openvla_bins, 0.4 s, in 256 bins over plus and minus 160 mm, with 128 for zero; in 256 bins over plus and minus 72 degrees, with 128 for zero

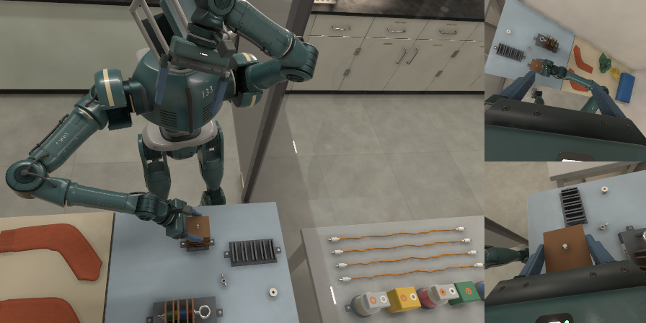R -144 214 1039, 59 42 69, 13 79 -59, 75. L -114 -123 667, -30 87 38, -88 -9 -47, 110. Base. Camera 1153, 12 -55 -83

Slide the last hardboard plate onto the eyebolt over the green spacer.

127 130 129 137 135 125 152 128 128 128 128 128 128 255 128 128 128
